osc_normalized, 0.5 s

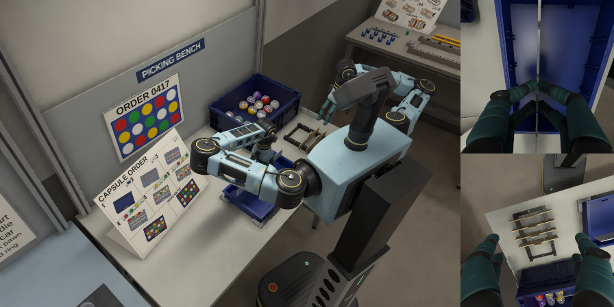R 350 -284 239, 0 0 -100, 0 100 0, 112, tips 19 -66 131, 19 66 131, -19 66 131, -19 -66 131. L 367 85 106, 0 2 -100, -96 -27 -1, 0, tips 19 7 130, 19 -6 130, -19 -7 131, -19 7 130. Base. Camera -332 703 1160, 58 -38 -72, -55 -83 0

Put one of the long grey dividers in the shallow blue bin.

[-0.001, 0.002, 0.001, 0.000, 0.000, 0.000, -1.00, 0.000, 0.000, 0.000, 0.000, 0.000, 0.000, 0.000, 0.000, 0.000, 0.000, 0.000, 0.000, -0.008, 0.000, -0.123, 0.012, 0.002, -0.009, 1.00, 0.000, 0.000, 0.000, 0.000, 0.000, 0.000, 0.000, 0.000, 0.000, 0.000, 0.000, 0.000, 0.000, 0.000, 0.000]
